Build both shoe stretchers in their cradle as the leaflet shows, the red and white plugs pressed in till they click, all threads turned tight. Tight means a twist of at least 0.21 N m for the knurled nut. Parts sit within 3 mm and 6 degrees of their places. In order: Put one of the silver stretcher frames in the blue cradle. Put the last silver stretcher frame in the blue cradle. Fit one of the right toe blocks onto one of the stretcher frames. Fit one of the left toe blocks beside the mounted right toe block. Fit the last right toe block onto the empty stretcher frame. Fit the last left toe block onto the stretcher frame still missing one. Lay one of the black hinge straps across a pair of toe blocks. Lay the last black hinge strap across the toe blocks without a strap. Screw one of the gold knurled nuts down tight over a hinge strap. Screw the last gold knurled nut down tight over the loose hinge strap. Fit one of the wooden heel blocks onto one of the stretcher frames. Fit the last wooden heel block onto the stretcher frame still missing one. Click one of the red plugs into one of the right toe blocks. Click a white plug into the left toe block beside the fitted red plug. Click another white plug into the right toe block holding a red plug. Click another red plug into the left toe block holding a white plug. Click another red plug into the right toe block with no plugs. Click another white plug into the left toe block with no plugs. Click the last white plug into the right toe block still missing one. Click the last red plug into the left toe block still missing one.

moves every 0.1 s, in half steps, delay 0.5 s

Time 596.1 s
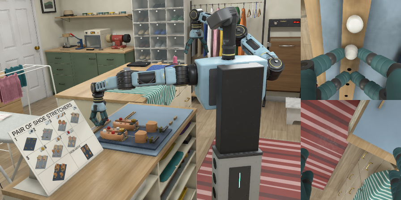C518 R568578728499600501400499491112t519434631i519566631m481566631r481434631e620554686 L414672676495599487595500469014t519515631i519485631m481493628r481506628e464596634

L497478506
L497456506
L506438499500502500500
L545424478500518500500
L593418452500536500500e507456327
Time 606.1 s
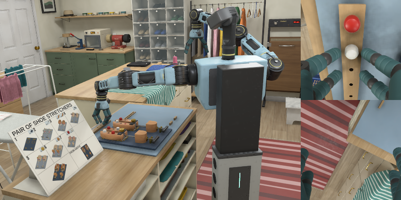C518 R568578728499600501400499491112t519434631i519566631m481566631r481434631e620554686 L417672685494599487592500461026t518521631i519479631m481479631r481521631e465598640

Lt500498499i500501500m500501500r500499500
Lt500496498i500506498m500505498r500495498
Lt500493497i500511495m500509496r500492496
Lt500491496i500514494m500511495r500489495
Lt500492497i500513495r500492497
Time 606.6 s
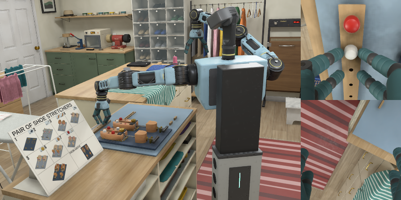C518 R568578728499600501400499491112t519434631i519566631m481566631r481434631e620554686 L417672685494599487592500461017t518516632i519483631m481484631r481516631e465598640

Lt500491497
Lm500503499
hold
hold
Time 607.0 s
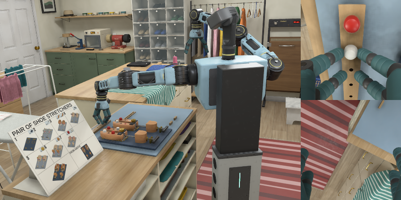C518 R568578728499600501400499491112t519434631i519566631m481566631r481434631e620554686 L417672685494599487592500461014t518515631i519485631m481492628r481508628e465598640

L495492505
L496478503
L496456503
L499436504
L512416498500504500500
L532404490500508500500
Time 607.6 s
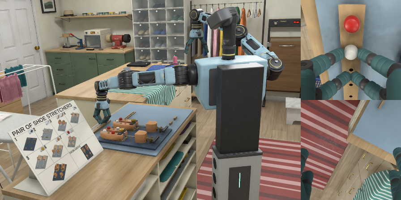C518 R568578728499600501400499491112t519434631i519566631m481566631r481434631e620554686 L417672685494599487592500461014t518515631i519485631m481493628r481506628e465598640

L566424474498516500500
L600454459498524500500
Re524466487 L624482448498530500500e508474346
L639496444498534498500
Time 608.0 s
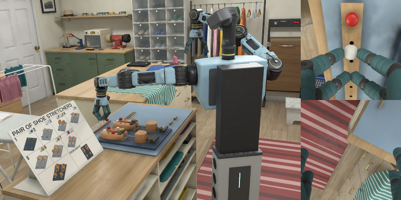C518 R568578728499600501400499491112t519434631i519566631m481566631r481434631e620554686 L418661684494599488592501460014t518515631i519484631m481493628r481506628e465595636

L645502443498536498500
L641506444499534496500
L617512455499528496500
L587518467499520496500
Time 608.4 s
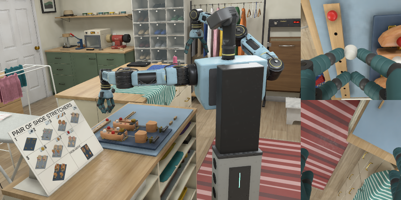C518 R568578728499600501400499491112t519434631i519566631m481566631r481434631e620554686 L432653678491599489586502449014t518514631i519484631m481493628r481506628e464591622

L551526483e523492434
Re526466489 L525530491496506497500e517498448
L510524499
L504514503498502498500
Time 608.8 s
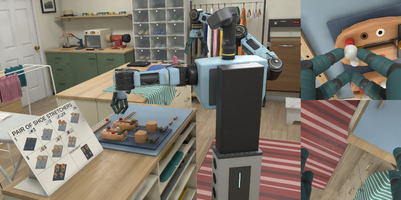C518 R568578727499600501400499491112t519434631i519566631m481566631r481434631e620554686 L453654670489599491576502435014t518514631i519484631m481493628r481506628e466589607

hold
hold
hold
hold
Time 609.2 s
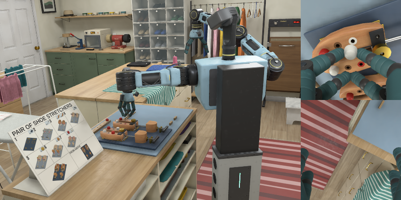C518 R568578728499600501400499491112t519434631i519566631m481566631r481434631e620554686 L457657668489599490573501432014t518514631i519484631m481493628r481506628e467589605

hold
hold
hold
L499504506
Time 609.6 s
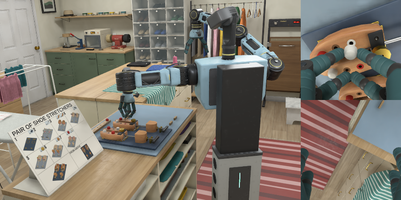C518 R568578728499600501400499491112t519434631i519566631m481566631r481434631e620554686 L457658668490599490573500432014t518514631i519484631m481493628r481506628e467589605

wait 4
L500512502t500492498i500514495
L500520502
L500524502
L500522502
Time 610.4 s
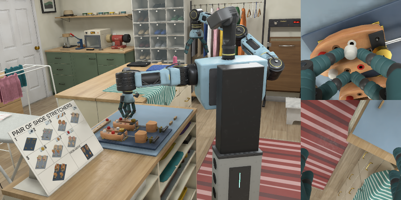C518 R568578728499600501400499491112t519434631i519566631m481566631r481434631e620554686 L457658668490599490573500432014t518514631i519484631m481493628r481506628e467589605

L499520504502500500500
L499518504
L500514502
hold
hold
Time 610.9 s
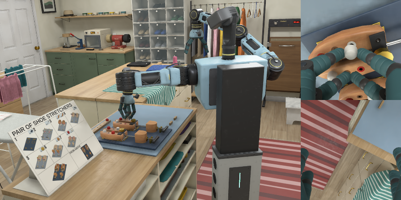C518 R568578728499600501400499491112t519434631i519566631m481566631r481434631e620554686 L457661668490599490573500432014t518515631i519485631m481493628r481506628e467589606

hold
hold
hold
L499502504t500496498i500507497m500502499r500499499
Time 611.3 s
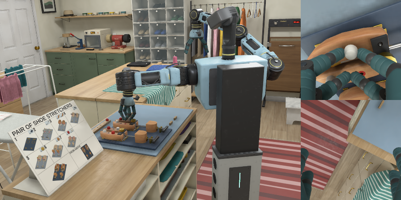C518 R568578728499600501400499491112t519434631i519566631m481566631r481434631e620554686 L457663668490599491573501432014t518515631i519485631m481493628r481506628e467589606

Lt499500500i500500499m500501500r500501500
L499500504t500502500i500498500m500498500r500502500
L499496504t500504500i500496500m500496500r500504500
L499490504498500500500m500496500r500503500
L499486504t500499499i500501500m500493503r500507503
L499486504t500491497i500511497m500504500r500496500
L499488504t500496500i500504500m500497503r500503503
